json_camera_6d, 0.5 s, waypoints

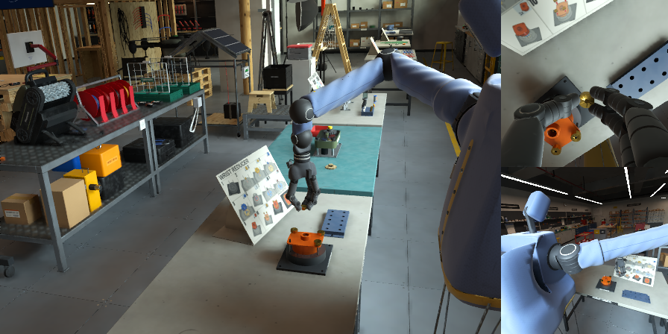R 197 142 1733, 5 94 34, 87 -21 45, 14, tips 0 -19 176, 15 18 177, -15 18 177. Base. Camera 871, -5 -94 -33
{"arm": {"position": [0.197, 0.142, 1.733], "rotation": [-0.498, -0.269, 0.824, 0.865, -0.212, 0.454], "gripper": 0.014, "thumb": [0.000, -0.019, 0.176], "index": [0.015, 0.018, 0.177], "middle": [-0.015, 0.018, 0.177]}, "base": [0.000, 0.000, 0.000]}

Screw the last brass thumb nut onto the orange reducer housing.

{"arm": {"position": [0.157, 0.174, 1.649], "rotation": [-0.987, -0.005, 0.161, 0.153, -0.333, 0.930], "gripper": 0.000, "thumb": [0.000, -0.012, 0.173], "index": [0.015, 0.011, 0.175], "middle": [-0.015, 0.012, 0.175]}, "base": [0.000, 0.000, 0.000]}
